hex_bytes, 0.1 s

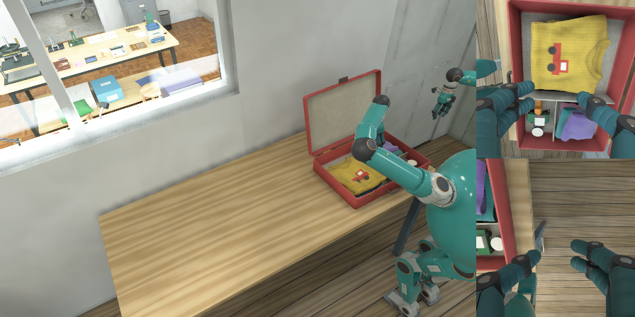R 973 1091 1448, -1 100 1, 87 0 50, 35, tips 0 -27 146, 12 26 147, -12 26 146. L 546 1062 1216, -1 100 1, -48 -1 88, 50, tips 0 34 146, 12 -33 147, -12 -33 147. Base. Camera 1334, -6 67 74, 100 9 0

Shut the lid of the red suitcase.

800800800800800800B7C80080080080080080080080080087F8147FB800800800998800800800800800800800800800800800800
